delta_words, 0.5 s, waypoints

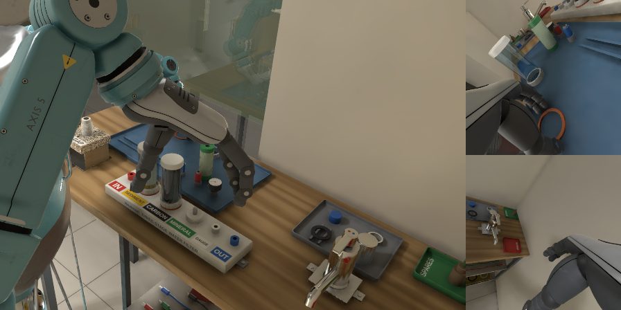R -20 305 404, 0 100 0, 100 0 2, 96, tips 15 -12 123, 21 106 124, 4 106 125. L -98 751 1307, 0 100 0, -79 0 61, 58, tips 15 -11 125, 24 -84 126, 6 -83 125. Base. Camera 771, 5 53 84, 99 -10 0

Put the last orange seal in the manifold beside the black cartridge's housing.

R right 0 L down 1 tipaway 0 close 9t500496500i500505500m500505500 B500500500
